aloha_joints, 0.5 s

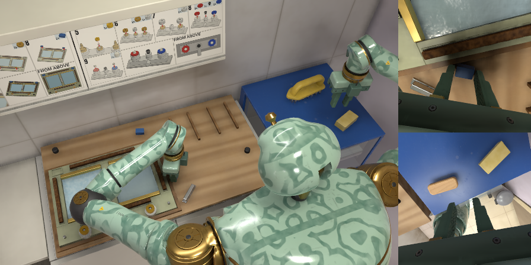R joints 130 76 -99 118 -122 131 11, 399 -366 1060, 0 0 -100, -25 -97 0, 28. L joints 80 44 -75 118 -144 119 94, 437 177 881, 0 0 -100, 89 -45 0, 34. Torso joints 265. Base. Camera -158 325 1938, 55 -21 -81, -35 -94 1
[1.388, 0.773, -1.313, 2.060, -2.510, 2.079, 1.637, 0.31, 2.277, 1.327, -1.728, 2.065, -2.126, 2.285, 0.184, 0.26, 0.265, 0.000, 0.000, 0.000]

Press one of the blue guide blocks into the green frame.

[1.406, 0.774, -1.309, 2.062, -2.499, 2.094, 1.631, 0.00, 2.277, 1.328, -1.728, 2.066, -2.126, 2.285, 0.184, 0.26, 0.265, 0.000, 0.000, 0.000]
